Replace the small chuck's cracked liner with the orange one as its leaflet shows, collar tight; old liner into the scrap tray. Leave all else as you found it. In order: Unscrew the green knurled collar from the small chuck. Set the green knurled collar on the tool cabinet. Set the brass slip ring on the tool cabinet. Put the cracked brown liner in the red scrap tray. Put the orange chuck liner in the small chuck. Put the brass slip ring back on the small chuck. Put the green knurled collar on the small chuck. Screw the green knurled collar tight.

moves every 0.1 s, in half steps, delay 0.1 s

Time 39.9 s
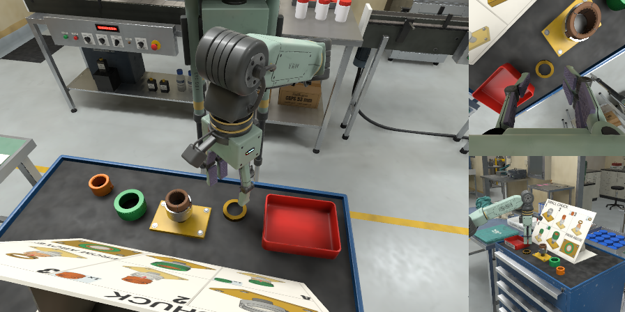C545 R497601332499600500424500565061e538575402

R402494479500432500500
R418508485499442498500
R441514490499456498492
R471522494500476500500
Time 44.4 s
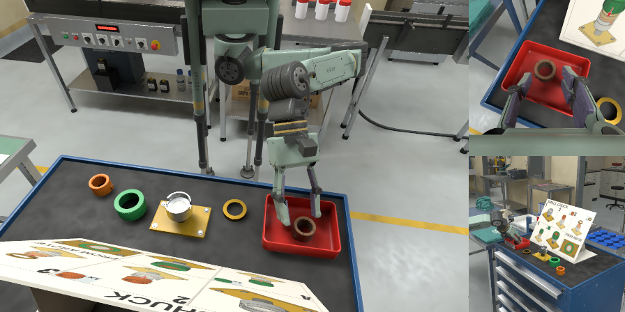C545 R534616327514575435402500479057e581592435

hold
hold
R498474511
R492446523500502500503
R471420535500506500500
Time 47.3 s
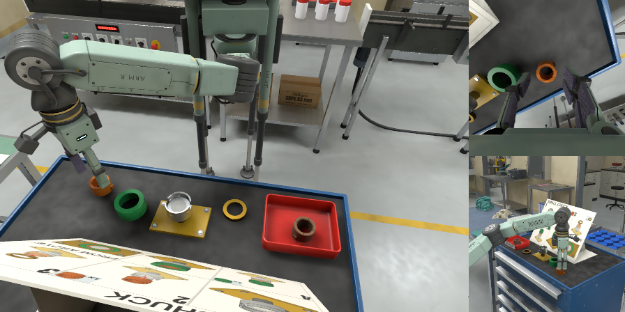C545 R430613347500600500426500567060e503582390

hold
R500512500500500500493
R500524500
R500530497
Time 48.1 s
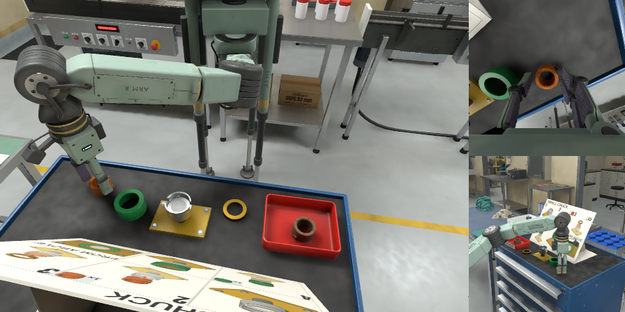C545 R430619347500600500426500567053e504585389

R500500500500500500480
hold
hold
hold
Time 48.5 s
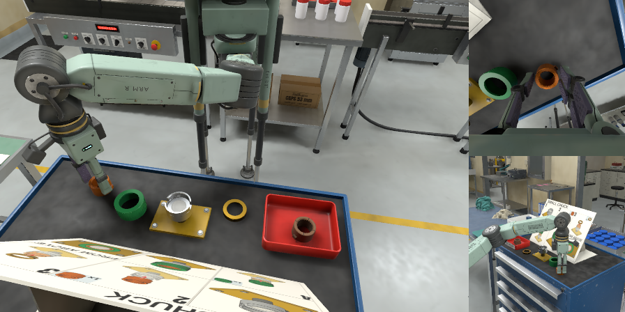C545 R430619346500600500426500567041e505585389

hold
hold
hold
hold
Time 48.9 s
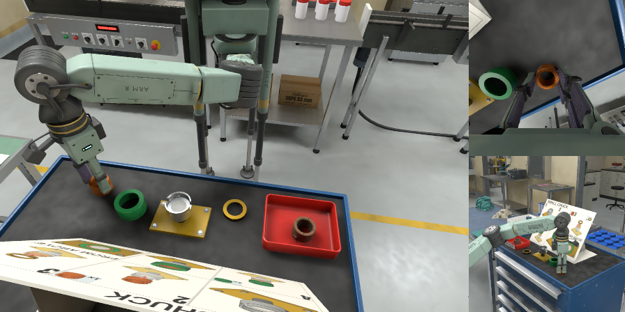C545 R430619347500600500426500567040e504585389

R500468500500502500504
R504436499
R527416490498506501500
R559424475500508500500
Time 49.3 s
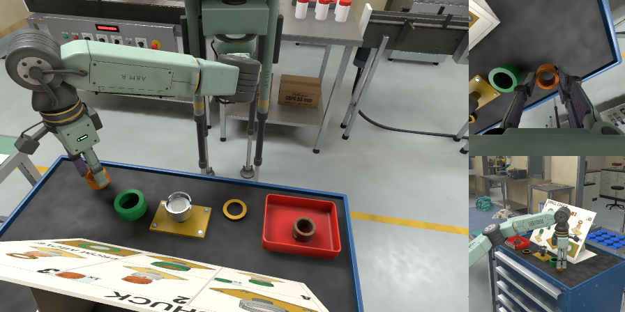C545 R431608346500600500427500569040e503580391

R588444464500508500500
R600468461500508500500
R607484458500508500500
R609494454502508499500
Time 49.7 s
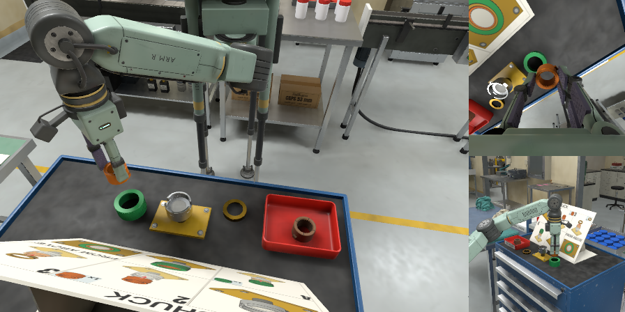C545 R451600338499600500432500573040e512577393

R608500455500508500500
R603502458499506498500
R584508467499506498500
R559514475
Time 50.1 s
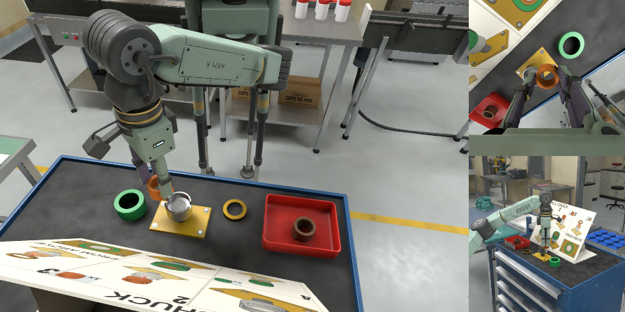C545 R472600329499600500435499576040e522578394

R531512485
hold
R501500502
hold
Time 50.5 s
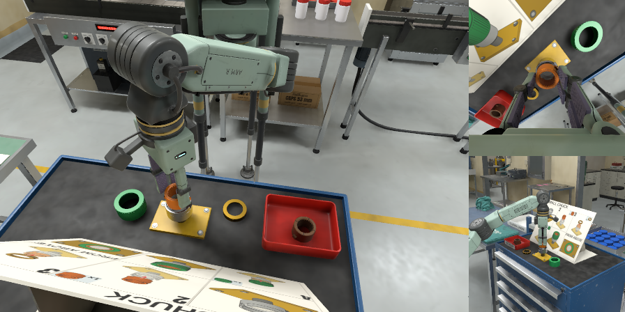C545 R476602328500600500436500577040e524579394

hold
R499502498
R497506500
R497510500
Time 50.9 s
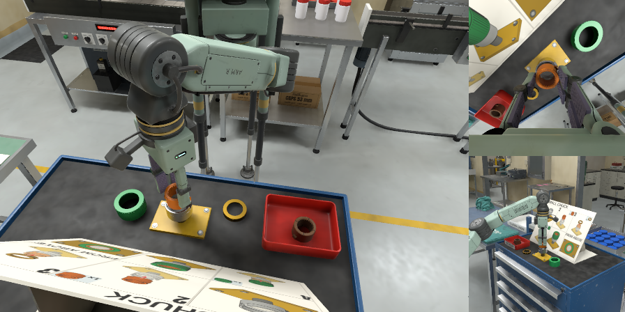C545 R476602328500600500436500577040e524579394

R500510500
R500510500
R500510500
R500512500
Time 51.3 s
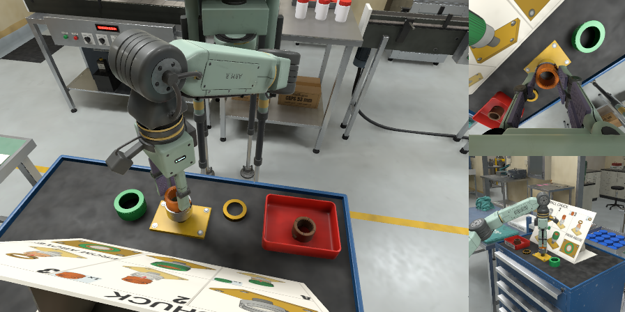C545 R476604328500600500436500577040e525580394

R503512500
R501510502
R500506500
hold
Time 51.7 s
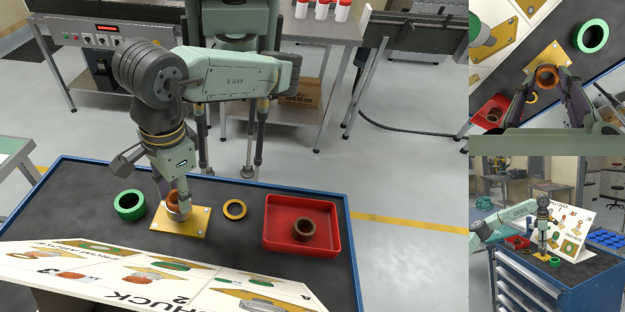C545 R476606328500600500436500577040e526581394

hold
R500500500500502500513
hold
hold
hold
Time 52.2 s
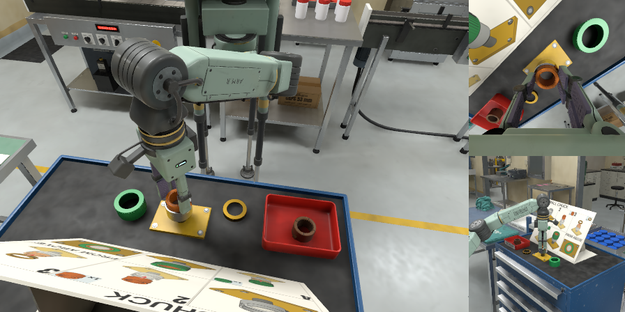C545 R476606328500600500437500577047e526581394

hold
hold
R500492500
R500478500
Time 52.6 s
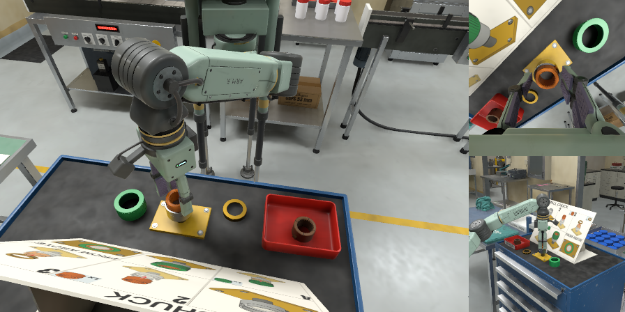C545 R476606328500600500437500577053e526581394

R514468502500500500514
R543472509
R574482514
R597492519
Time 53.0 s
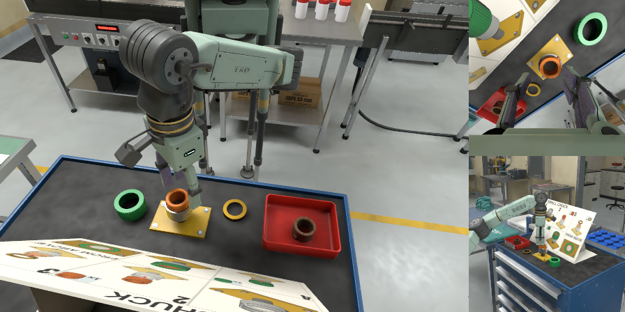C545 R484601329500600500436500577067e530578396

R600510520
R589538518
R558556513
R532564507e546518519
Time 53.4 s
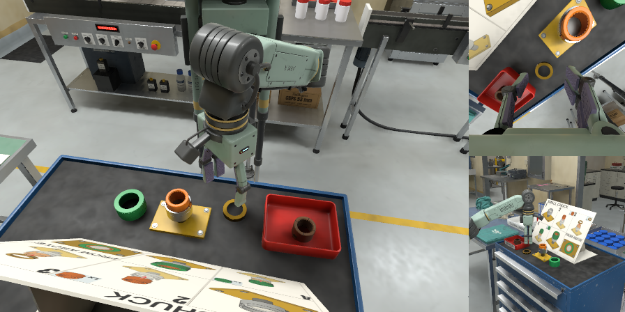C545 R502607333500600500436500577067e547582402

R511550502e524508513
R503530500
R500514500
hold
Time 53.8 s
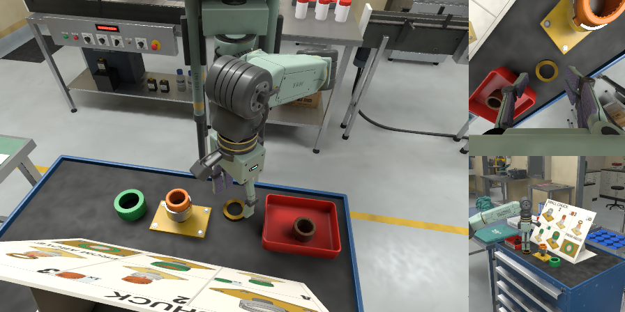C545 R503614333500600500437500577067e550583404

hold
hold
R500516500500500500494
R500532500
R500540500
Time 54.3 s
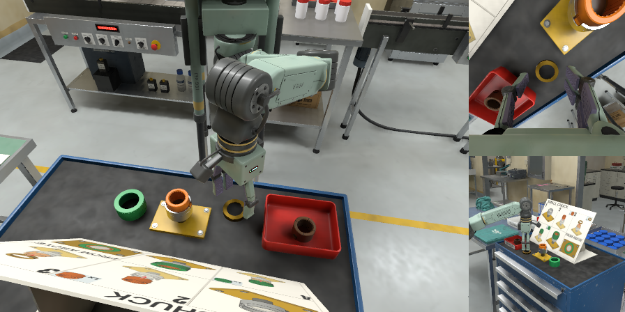C545 R503616333500600500437500577066e551585404

R500534500
R500520500
hold
hold
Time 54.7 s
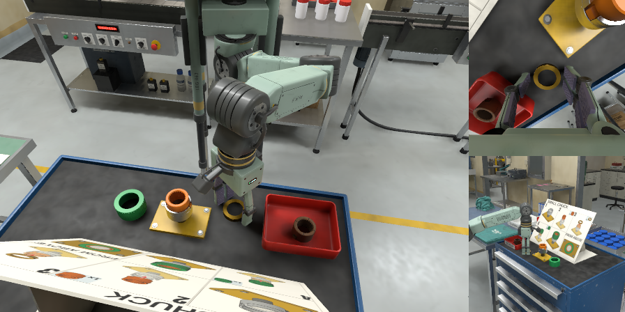C545 R503622333500600500436500577061e552587404

R500500500500500500481
hold
hold
hold
